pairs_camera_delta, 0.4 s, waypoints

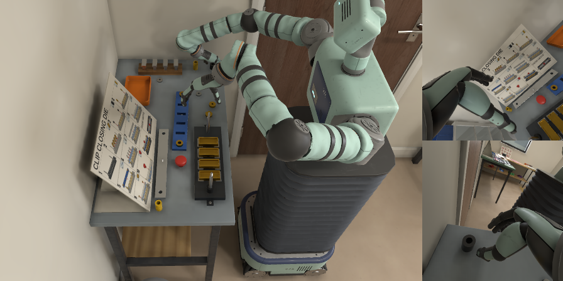R 6 -349 1721, 11 27 96, 93 32 -20, 42, tips 13 12 105, 20 66 105, 6 67 105. L -27 -116 1107, -5 61 79, 100 0 6, 81, tips 13 10 103, 18 -89 104, 3 -90 105. Base. Camera 1195, 5 -61 -79

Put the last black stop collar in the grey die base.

R: position x=+2 y=-24 z=+23 rotation rx=+1.4 ry=-5.1 rz=-6.8 thumb thumb_x=+0 thumb_y=+0 thumb_z=+0 index index_x=+0 index_y=+0 index_z=+0 | L: position x=+0 y=+0 z=+0 rotation rx=+0.1 ry=+0.0 rz=+0.0 | base forward=+0 left=+0 turn_left=+0.0
